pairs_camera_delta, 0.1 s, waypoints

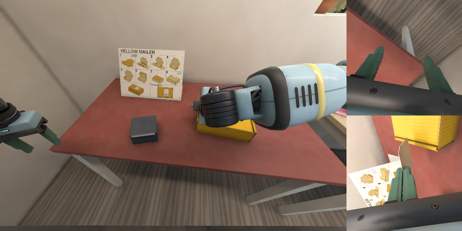R 116 -40 456, 8 -12 99, -6 99 12, 0. L -429 97 379, -1 70 71, -94 24 -24, 68. Base. Head 0 46. Camera 494, 0 -69 -72

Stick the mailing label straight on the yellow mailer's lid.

R: position x=+108 y=-16 z=+18 rotation rx=+1.5 ry=+2.4 rz=+2.5 grip=+1 | L: position x=+1 y=-1 z=-1 rotation rx=+0.1 ry=+0.0 rz=+0.0 | base forward=+0 left=+0 turn_left=+0.0 | head pan=-0.1 tilt=+0.0
